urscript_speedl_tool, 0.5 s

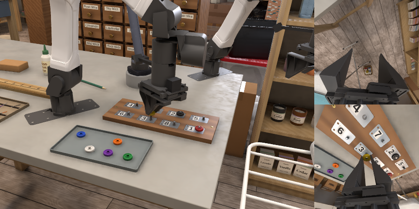R -3 346 654, 1 100 -2, 79 1 62, 21. L 425 271 784, 0 100 5, 85 -3 52, 75. Camera 388, 2 45 89, 100 -4 0

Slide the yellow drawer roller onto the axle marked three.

speedl(in_tool([0.000, -0.001, 0.012, 0.05, 0.02, 0.12]), a=5) # right
rq_move(200) # right
speedl(in_tool([0.000, 0.000, 0.000, 0.00, 0.00, 0.00]), a=5) # left
rq_move(0) # left
